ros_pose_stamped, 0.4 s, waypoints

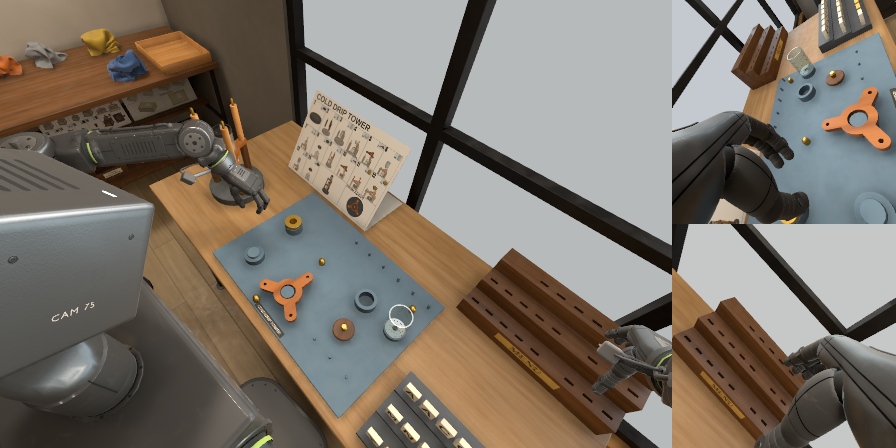R 519 -442 335, 0 0 -100, 100 0 0, 81, tips 13 -10 103, 18 89 104, 3 90 105, -11 90 102, -24 88 86. L 404 284 227, -1 1 -100, -45 89 1, 33, tips 12 -17 104, 20 -62 105, 5 -62 105, -8 -34 55, -18 -33 50. Base. Camera 141 -205 820, 48 39 -78, 66 -75 3
right_pose: {position: {x: 0.5188, y: -0.4416, z: 0.3353}, orientation: {x: -0.707, y: -0.707, z: 0.001, w: 0.000}}
right_gripper: {position: 0.0806}
right_thumb: {thumb_x: 0.0126, thumb_y: -0.0104, thumb_z: 0.1033}
right_index: {index_x: 0.0177, index_y: 0.0890, index_z: 0.1043}
right_middle: {middle_x: 0.0033, middle_y: 0.0896, middle_z: 0.1053}
right_ring: {ring_x: -0.0105, ring_y: 0.0899, ring_z: 0.1022}
right_little: {little_x: -0.0237, little_y: 0.0878, little_z: 0.0858}
left_pose: {position: {x: 0.4036, y: 0.2840, z: 0.2272}, orientation: {x: 0.233, y: -0.972, z: -0.005, w: 0.003}}
left_gripper: {position: 0.0326}
left_thumb: {thumb_x: 0.0124, thumb_y: -0.0168, thumb_z: 0.1042}
left_index: {index_x: 0.0195, index_y: -0.0618, index_z: 0.1051}
left_middle: {middle_x: 0.0049, middle_y: -0.0621, middle_z: 0.1048}
left_ring: {ring_x: -0.0080, ring_y: -0.0339, ring_z: 0.0555}
left_little: {little_x: -0.0180, little_y: -0.0331, little_z: 0.0502}
base: {forward: 0.0000, left: 0.0000, turn_left: 0.000}

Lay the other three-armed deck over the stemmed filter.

right_pose: {position: {x: 0.5190, y: -0.4420, z: 0.3349}, orientation: {x: -0.707, y: -0.707, z: 0.001, w: 0.001}}
left_pose: {position: {x: 0.4033, y: 0.1625, z: 0.1171}, orientation: {x: -0.011, y: -1.000, z: 0.002, w: 0.005}}
left_gripper: {position: 0.0324}
left_thumb: {thumb_x: 0.0126, thumb_y: -0.0159, thumb_z: 0.1040}
left_index: {index_x: 0.0195, index_y: -0.0619, index_z: 0.1051}
left_little: {little_x: -0.0179, little_y: -0.0331, little_z: 0.0503}
base: {forward: -0.0001, left: -0.0002, turn_left: 0.000}
